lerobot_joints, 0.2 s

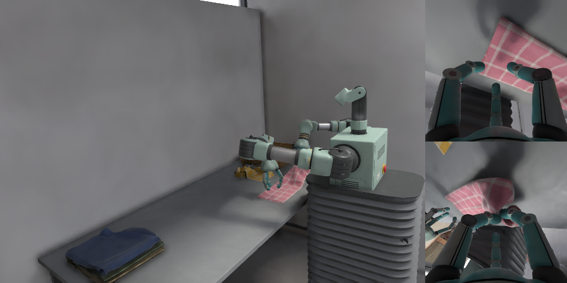R joints 83 71 -79 111 -94 90 -19, 425 -282 879, 0 50 -87, -86 -44 -25, 33, tips 0 2 137, 11 10 147, -50 29 147. L joints 99 17 -101 100 -107 101 12, 436 42 849, -14 5 -99, 79 -60 -14, 46, tips 0 31 147, 27 -16 147, -27 -16 147. Torso joints 252. Base. Camera -318 1409 1492, 62 -75 -24, -78 -62 -8
{"right_j1.pos": 82.6, "right_j2.pos": 70.7, "right_j3.pos": -78.8, "right_j4.pos": 110.7, "right_j5.pos": -94.4, "right_j6.pos": 90.3, "right_j7.pos": -19.1, "right_grip.pos": 23, "right_thumb_x.pos": 0.0, "right_thumb_y.pos": 2.2, "right_thumb_z.pos": 137.3, "right_index_x.pos": 10.7, "right_index_y.pos": 9.7, "right_index_z.pos": 146.6, "right_middle_x.pos": -49.7, "right_middle_y.pos": 28.5, "right_middle_z.pos": 146.6, "left_j1.pos": 99.3, "left_j2.pos": 17.4, "left_j3.pos": -101.4, "left_j4.pos": 100.3, "left_j5.pos": -106.8, "left_j6.pos": 101.4, "left_j7.pos": 11.8, "left_grip.pos": 33, "left_thumb_x.pos": 0.0, "left_thumb_y.pos": 30.7, "left_thumb_z.pos": 146.9, "left_index_x.pos": 27.3, "left_index_y.pos": -15.7, "left_index_z.pos": 146.7, "left_middle_x.pos": -27.1, "left_middle_y.pos": -15.8, "left_middle_z.pos": 146.6, "t1.pos": 252.4, "forward.pos": 0.0, "left.pos": 0.0, "turn_left.pos": 0.0}

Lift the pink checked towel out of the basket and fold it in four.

{"right_j1.pos": 82.6, "right_j2.pos": 70.7, "right_j3.pos": -78.8, "right_j4.pos": 110.8, "right_j5.pos": -94.4, "right_j6.pos": 90.2, "right_j7.pos": -19.0, "right_grip.pos": 13, "right_thumb_x.pos": 0.0, "right_thumb_y.pos": 5.5, "right_thumb_z.pos": 135.7, "right_index_x.pos": -1.7, "right_index_y.pos": -0.9, "right_index_z.pos": 139.0, "right_middle_x.pos": -50.0, "right_middle_y.pos": 28.7, "right_middle_z.pos": 146.5, "left_j1.pos": 97.7, "left_j2.pos": 12.8, "left_j3.pos": -102.0, "left_j4.pos": 96.8, "left_j5.pos": -107.3, "left_j6.pos": 100.4, "left_j7.pos": 10.4, "left_grip.pos": 33, "left_thumb_x.pos": 0.0, "left_thumb_y.pos": 30.7, "left_thumb_z.pos": 146.9, "left_index_x.pos": 27.4, "left_index_y.pos": -15.5, "left_index_z.pos": 146.7, "left_middle_x.pos": -27.2, "left_middle_y.pos": -15.8, "left_middle_z.pos": 146.6, "t1.pos": 252.4, "forward.pos": 0.0, "left.pos": -0.1, "turn_left.pos": 0.0}
